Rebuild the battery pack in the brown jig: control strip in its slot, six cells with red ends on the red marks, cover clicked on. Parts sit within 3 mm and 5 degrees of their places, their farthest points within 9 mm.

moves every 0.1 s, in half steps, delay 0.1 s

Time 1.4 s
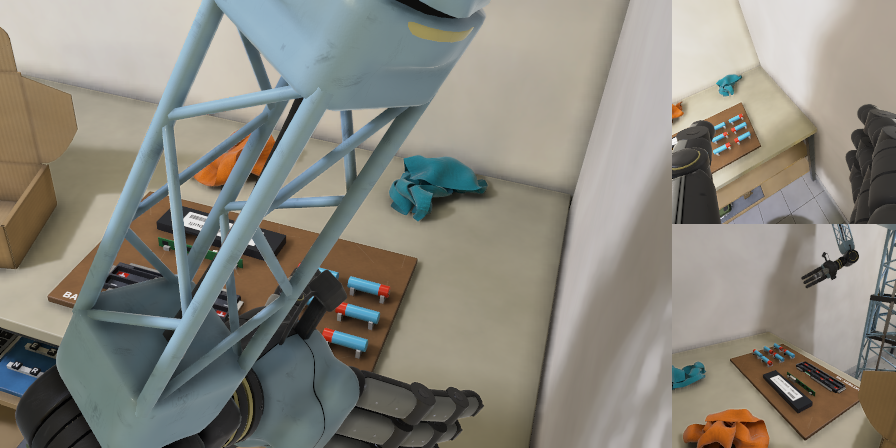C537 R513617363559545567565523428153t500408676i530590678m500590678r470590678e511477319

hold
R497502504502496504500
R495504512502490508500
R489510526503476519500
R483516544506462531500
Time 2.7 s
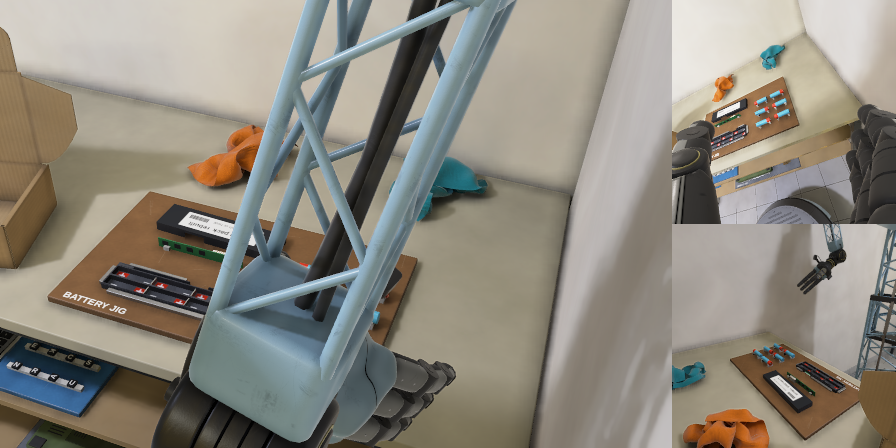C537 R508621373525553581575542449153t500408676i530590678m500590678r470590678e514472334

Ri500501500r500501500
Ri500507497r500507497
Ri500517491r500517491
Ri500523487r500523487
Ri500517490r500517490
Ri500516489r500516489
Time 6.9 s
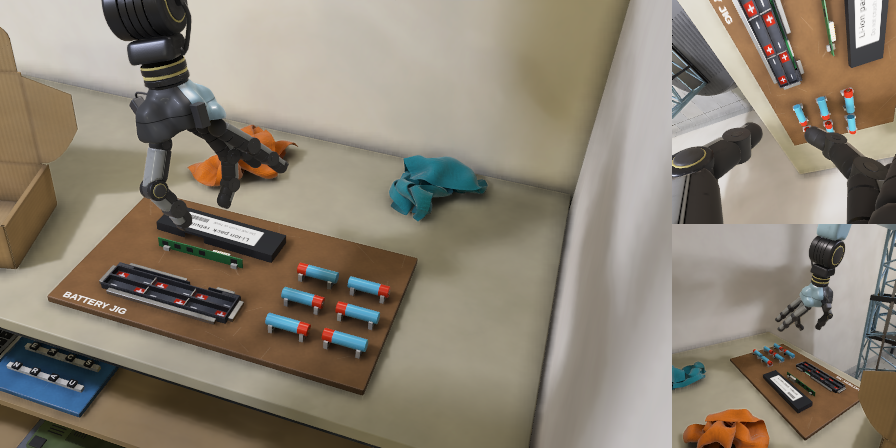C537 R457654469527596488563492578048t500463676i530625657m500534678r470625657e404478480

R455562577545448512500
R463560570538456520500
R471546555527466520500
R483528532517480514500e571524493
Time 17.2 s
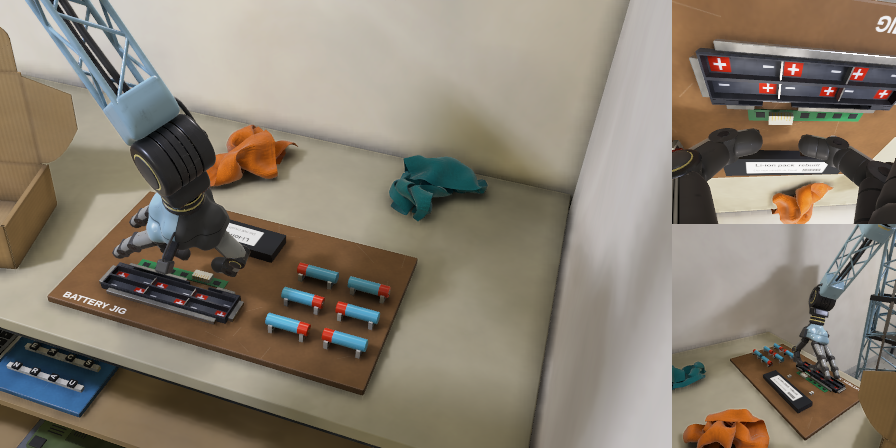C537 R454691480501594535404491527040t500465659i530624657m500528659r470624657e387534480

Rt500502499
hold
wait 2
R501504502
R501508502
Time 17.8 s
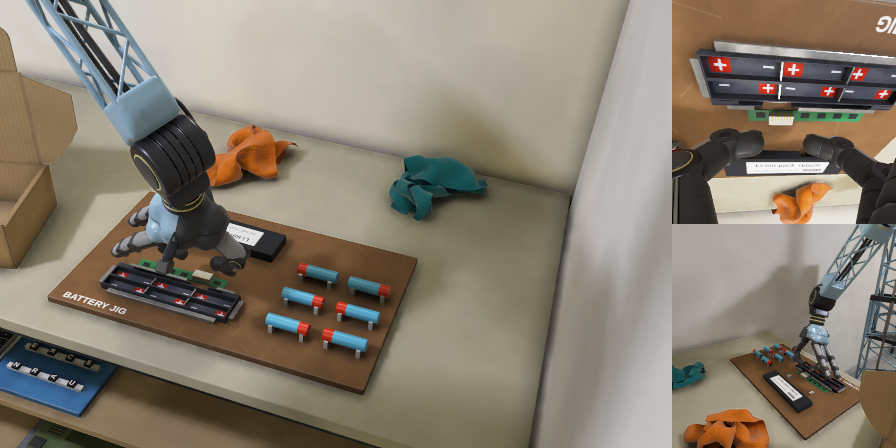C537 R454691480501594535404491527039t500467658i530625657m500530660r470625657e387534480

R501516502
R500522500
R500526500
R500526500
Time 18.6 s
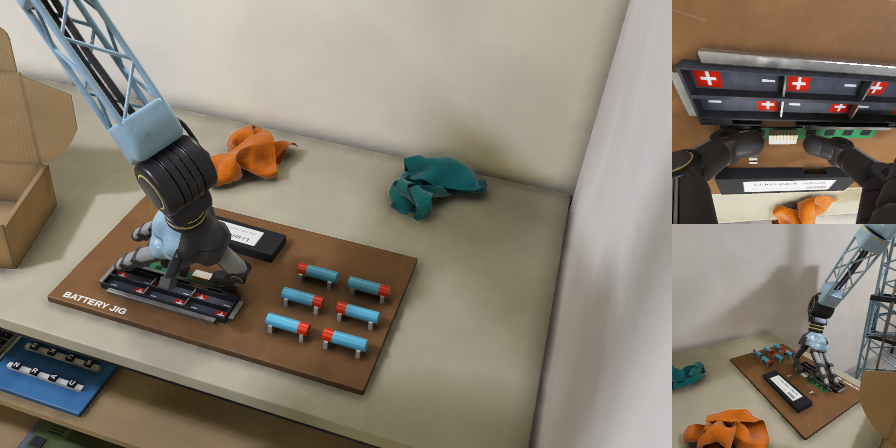C537 R454699480501594535404491527039t500468658i530625657m500530660r470625657e389541479

hold
Rt500502500m500498500
Rt500505500m500495500
hold
Rm500495500
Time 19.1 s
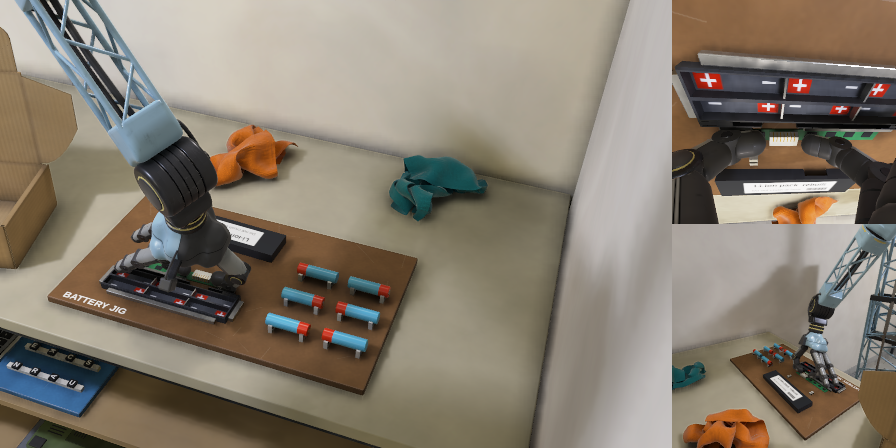C537 R454699480501594535404491527032t500471658i530625657m500526660r470625657e389541479

Rt500503500m500495500
Rm500495500
Rt500503500m500495500
Rt500503500m500500501
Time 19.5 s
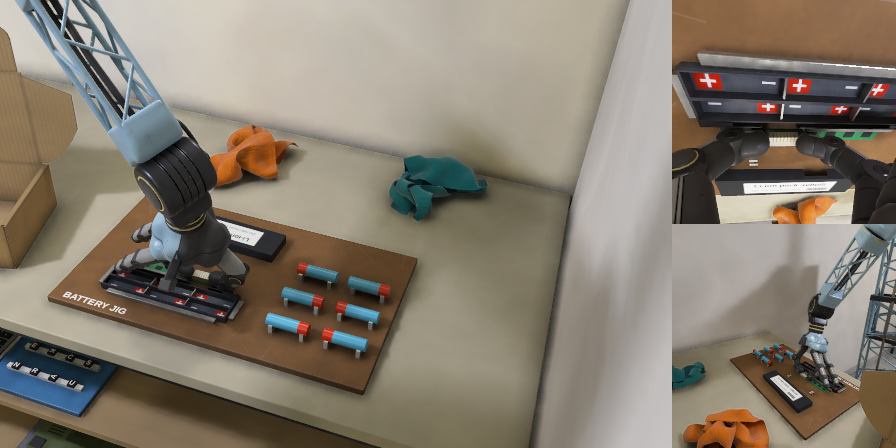C537 R454699480501594535404491527025t500474658i530625657m500522660r470625657e389541479

Rt500499500m500499500
R500502500t500501499i500497503m500496498r500497503
Ri500493506r500493506
Rt500502499i500493506r500493506
Ri500492506
Ri500492506r500495504
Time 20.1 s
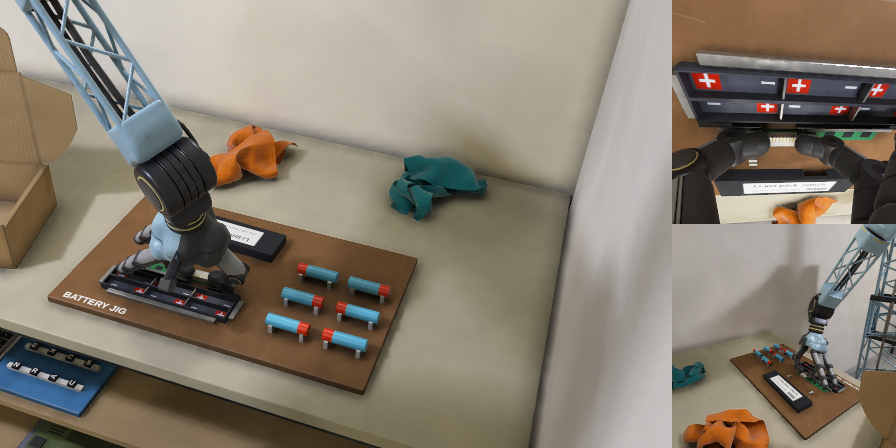C537 R454699480501594535404491527024t500474657i530620661m500521660r470619662e389541479

Ri500492506r500495504
Ri500492506
R501500502
R501498502r500500499
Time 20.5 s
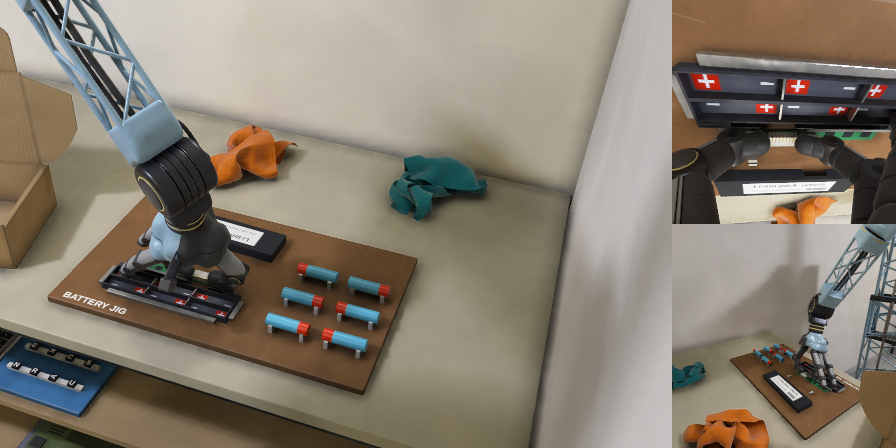C537 R454699480500594535404490527024t500474657i530616664m500521660r470614666e389541479

R501494502
R502488504r500499500
R503484505r500495503
R503484505502500499500
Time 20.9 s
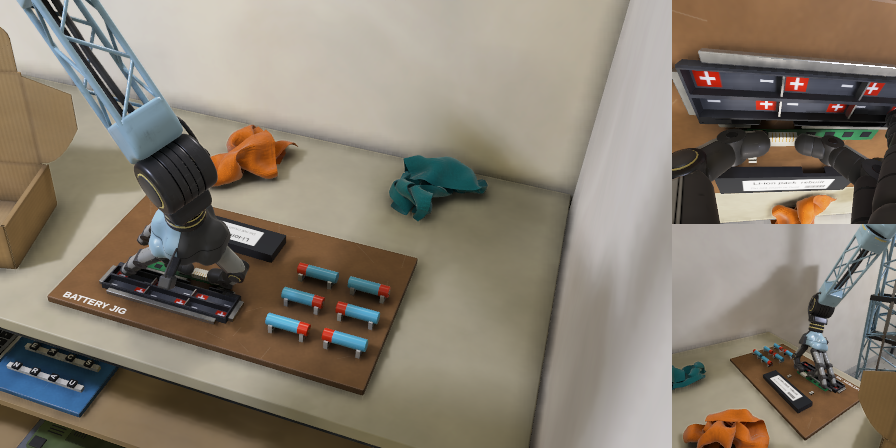C537 R454698480501594535404491527024t500474658i530613667m500521660r470612667e389539479

R502490504
R501496502i500498501
Rr500501500
hold
Rr500501499
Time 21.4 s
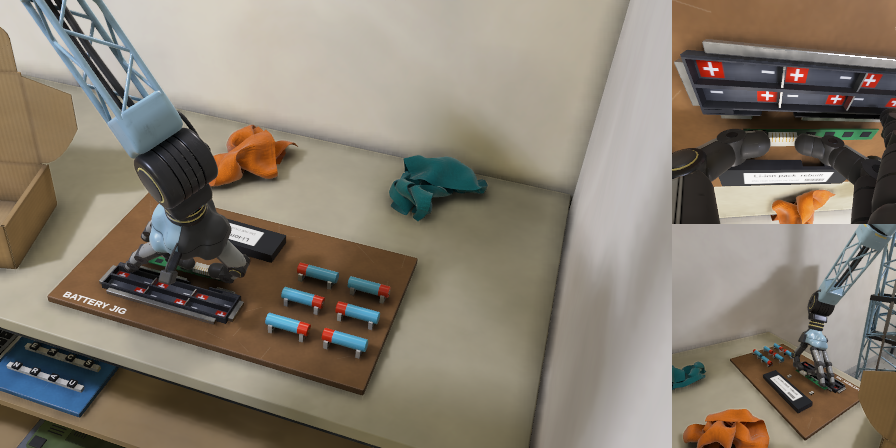C537 R454696481501593536404491527024t500474658i530609669m500521660r470609668e389538479

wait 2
R500498500
R499496498498500501500
R499492498492500502500
R501488497487500505500
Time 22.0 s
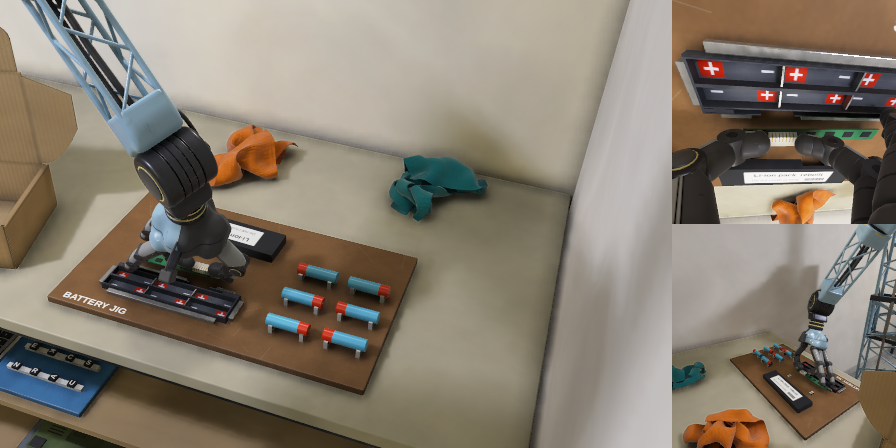C537 R454696481500594534404490527024t500474658i530609669m500521660r470610668e389537480

R501484497481502506500
R500484496473502510500
R500486496470500512500e546452509
R502488495468500513500e528468505
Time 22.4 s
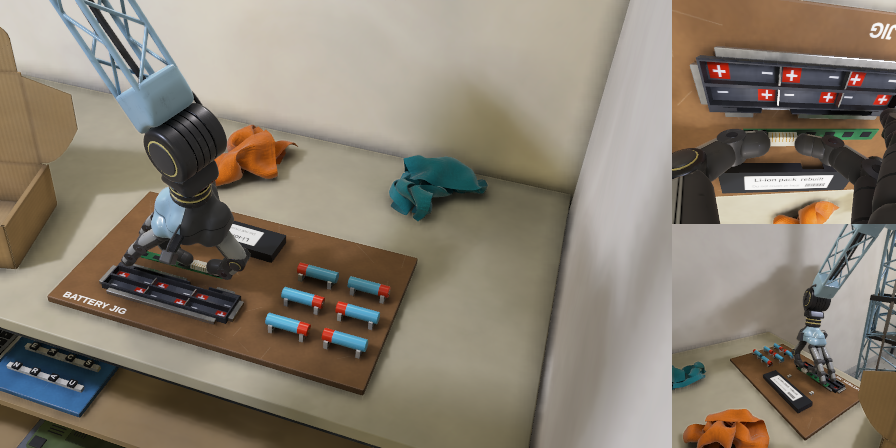C537 R454693479495598519405489529024t500474658i530609669m500521660r470610668e396528482

R502492495465500512500r500499501e510492501
R499496494465502510500i500499500e504504500
R500500496465502510500i500499501
R502502495465502512500
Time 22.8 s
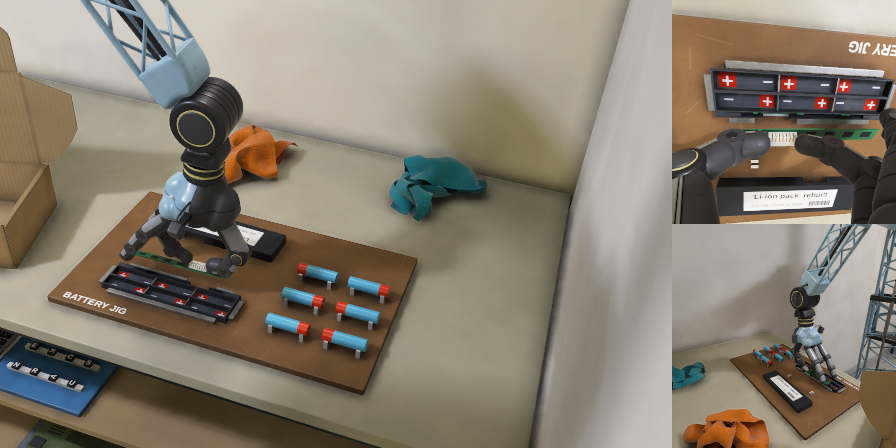C537 R454692478487599496406489532024t500474658i530608669m500521660r470609669e397527482

R501502493465500512500
R501502493465500512500
R499502494467500511500
R501504493466502509500
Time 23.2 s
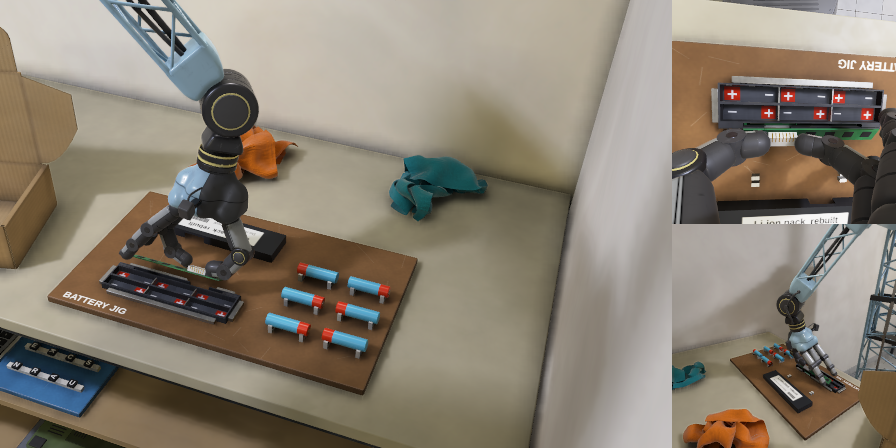C537 R453692476479594473407489535024t500474658i530608669m500521660r470609669e397536480

R501506493466502509500
R501508493469500510500
R500508496477500508500
R500506496484500504500
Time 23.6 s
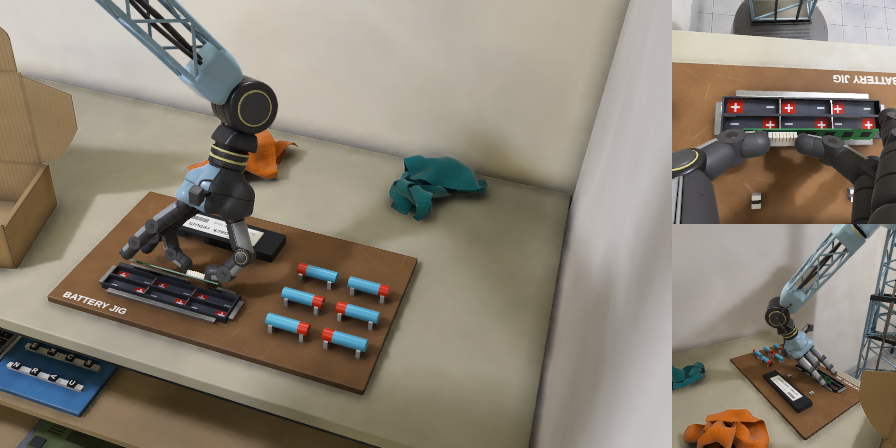C537 R453693474474585454408491537024t500474658i530608670m500521660r470609669e400547477

R499504498490500503500
hold
R502500499
hold
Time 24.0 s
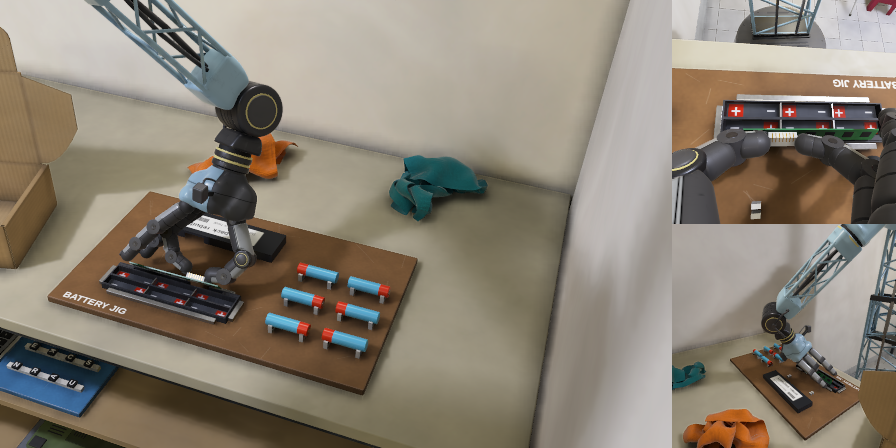C537 R453694474473583451408492538024t500474658i530608670m500521660r470609669e402550476

R500500500
hold
hold
R500500500498500501500
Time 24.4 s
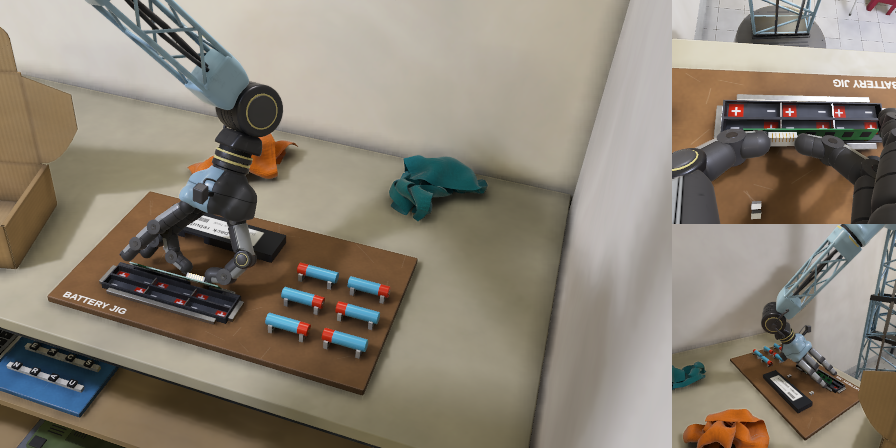C537 R453694474473583451408492538024t500474658i530608670m500521660r470609669e402550476

R500502500496500502500
R500506500493500504500
R501510502493500504500
R498510501495500503500
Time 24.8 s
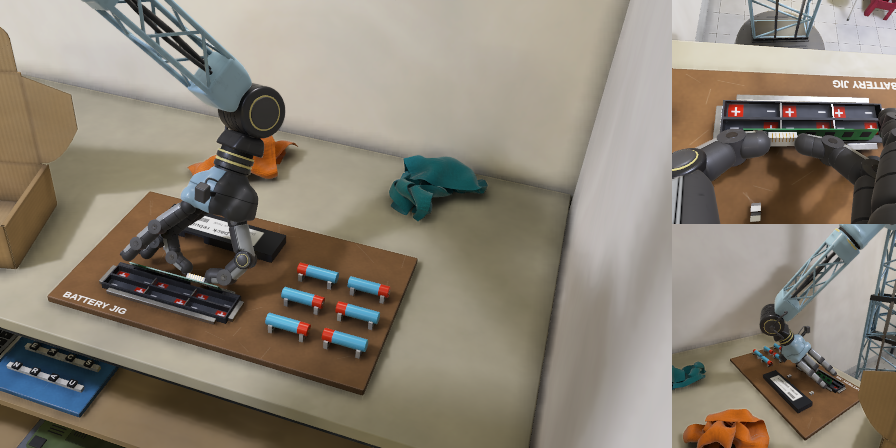C537 R453695474471580448408492538024t500474658i530608670m500521660r470609669e404553475

R498506501
hold
R500502500
hold
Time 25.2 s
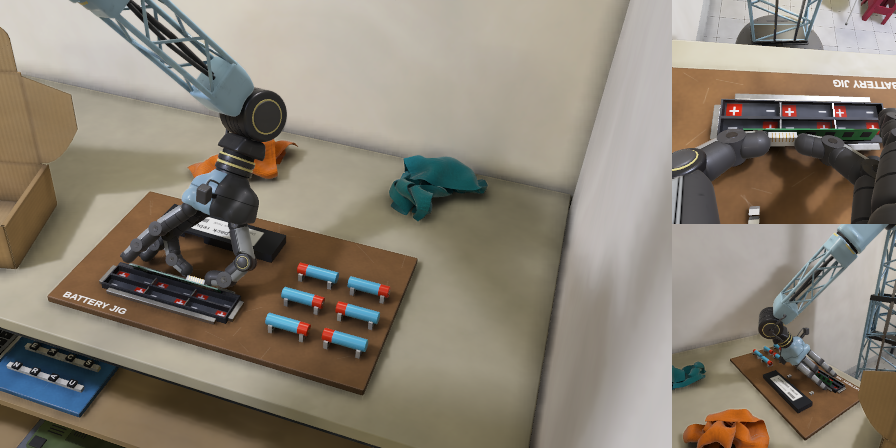C537 R453696474471579447408491538024t500474658i530608670m500521660r470609669e405555474

hold
hold
R502500499
Ri500501499r500501500
R502500499
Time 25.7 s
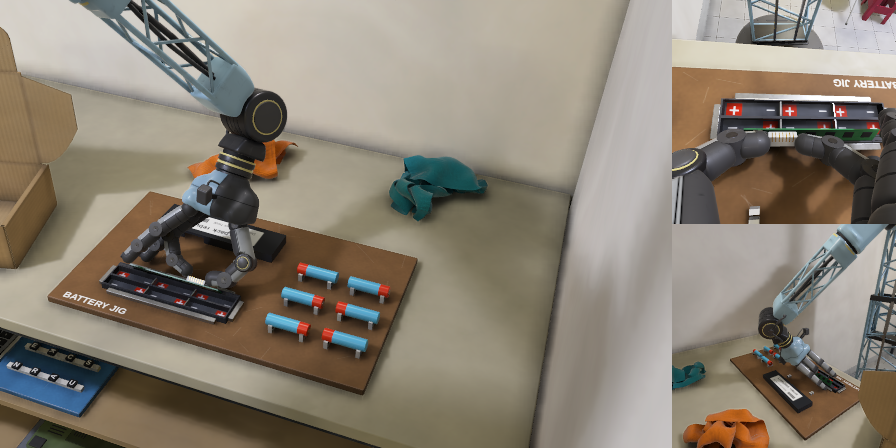C537 R453696474471579447408491538024t500474658i530608669m500521660r470609669e405555474

R502500499
R502502499
Ri500501499r500501499
R500504500
hold
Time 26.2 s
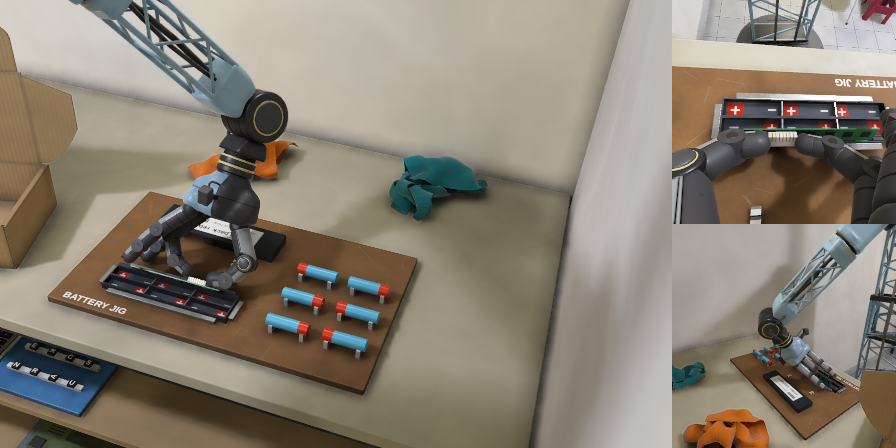C537 R454696474471579447408491538024t500474657i530609668m500521660r470610668e405555474

hold
hold
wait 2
R501502502
R502502504
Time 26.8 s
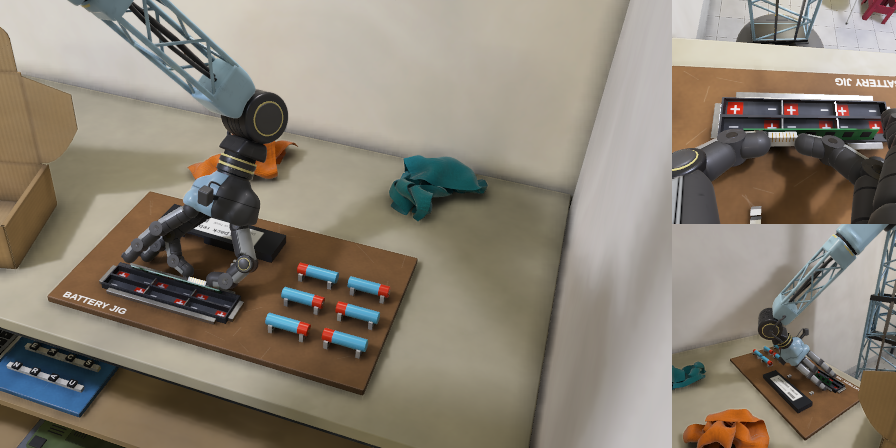C537 R454696474471579447408491538024t500474657i530610668m500521660r470611668e406555474

R500502504
R500502504
hold
hold
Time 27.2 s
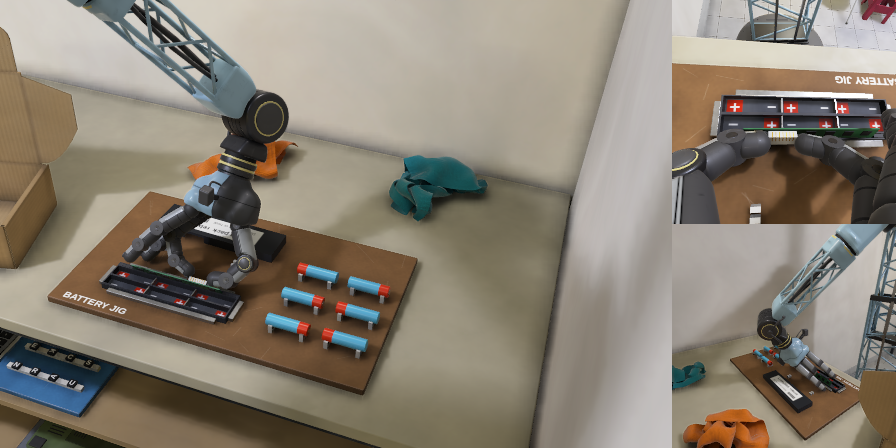C537 R454697475471579447408492538024t500474657i530610668m500521660r470611668e406556473

hold
hold
R501500502
R501502502
R501504502
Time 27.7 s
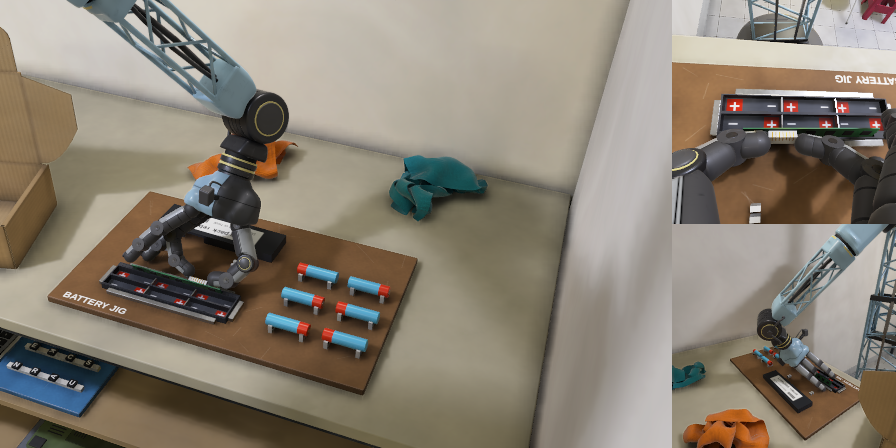C537 R454697475471579447408491538024t500474657i530610668m500521660r470611668e406556473

R501502502
hold
hold
R500500500
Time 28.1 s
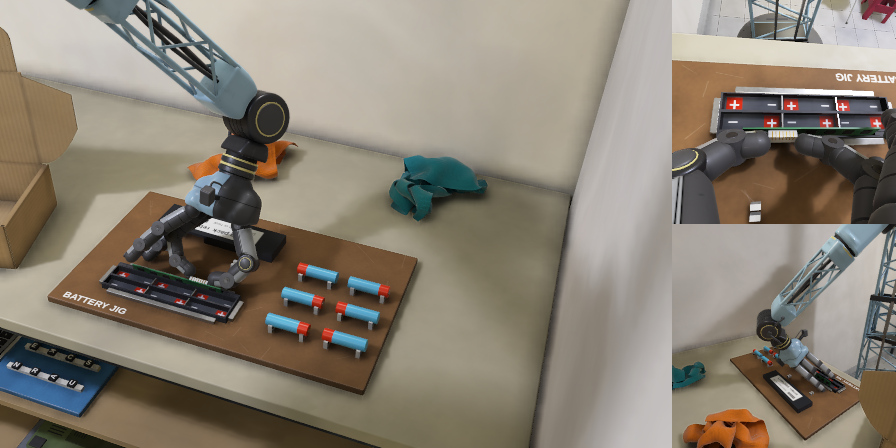C537 R454697476471579447408491538024t500474657i530610668m500521660r470611668e407557473

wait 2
Rt500501500m500498499
Rt500499500m500499500
Rm500501500
hold
Rt500498500m500502500
Rt500498500m500502500
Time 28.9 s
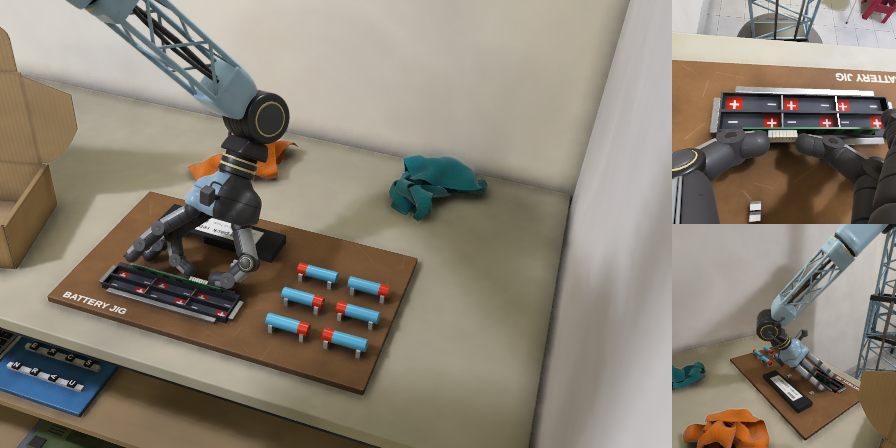C537 R454697476471579447408491538026t500473657i530610668m500522660r470611668e407557473

Rt500496500i500505497m500505500r500504497
hold
hold
Rr500502499
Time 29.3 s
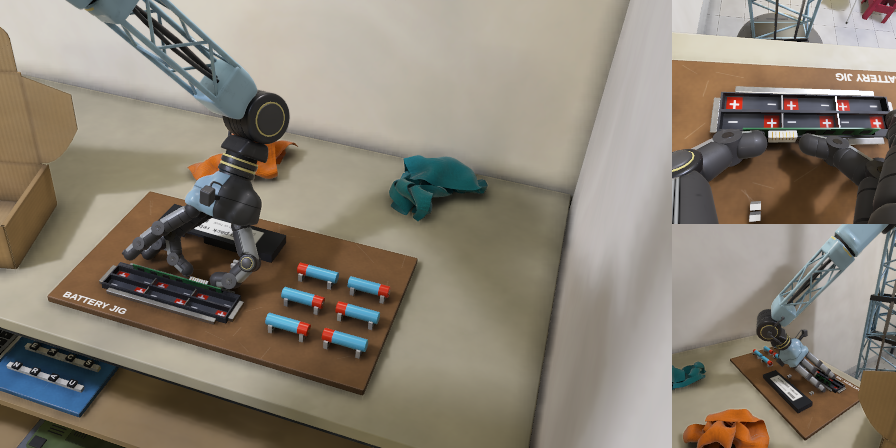C537 R454697476471579447408491538034t500470657i530614665m500527660r470614665e407557473

R501500502
R502498504
R503492505i500501499r500501499
R504480512504500498500i500503497r500502498
